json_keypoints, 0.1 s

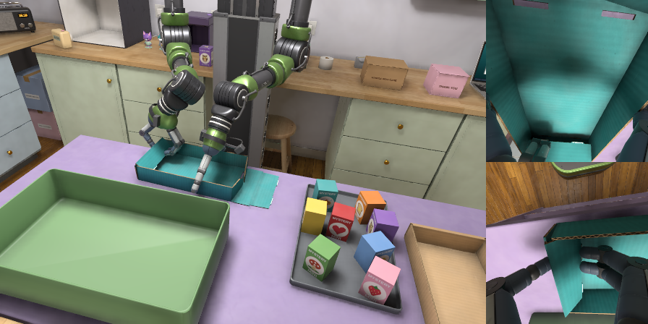R 443 -132 28, 13 -8 -99, 6 100 -7, 33, tips 0 -26 129, 12 25 131, -12 24 130. L 491 37 21, -2 -20 -98, 100 -4 -1, 126, tips 0 102 127, 12 -103 128, -12 -103 128. Base. Camera 1205 279 577, -81 -15 -57, -23 97 6
{"right": {"points": [427.2, -121.6, 146.7, 441.2, -158.0, 30.1, 444.6, -105.0, 26.1], "thumb": [0.0, -25.9, 129.5], "index": [11.5, 24.6, 130.6], "middle": [-11.5, 24.3, 130.4]}, "left": {"points": [493.1, 61.0, 139.0, 564.1, 33.9, 20.9, 418.1, 39.9, 22.1], "thumb": [0.0, 102.4, 127.1], "index": [11.5, -102.6, 128.0], "middle": [-11.5, -103.0, 128.0]}, "base": [0.0, 0.0, 0.000]}

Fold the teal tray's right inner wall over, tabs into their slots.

{"right": {"points": [424.3, -112.7, 137.7, 442.5, -158.7, 25.2, 446.6, -106.6, 17.0], "thumb": [0.0, -25.6, 129.4], "index": [11.5, 24.3, 131.2], "middle": [-11.5, 24.6, 130.1]}, "left": {"points": [490.7, 62.8, 126.6, 562.5, 34.7, 9.1, 416.5, 41.0, 9.3], "thumb": [0.0, 99.4, 130.1], "index": [11.5, -89.9, 137.5], "middle": [-11.5, -104.1, 126.3]}}
